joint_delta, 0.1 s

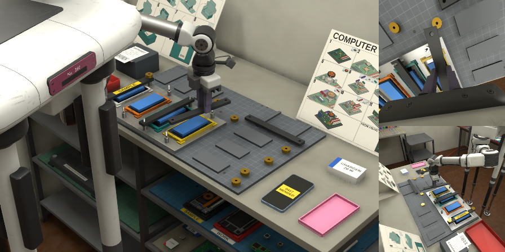R joints -43 106 97 117 80 76 -45, 664 -112 945, 1 0 -100, -46 -89 -1, 23. Torso joints 672. Base. Camera -774 -891 1929, 73 42 -54, 49 -87 -2

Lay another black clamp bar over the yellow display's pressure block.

R468507504527495492423493 B500500500
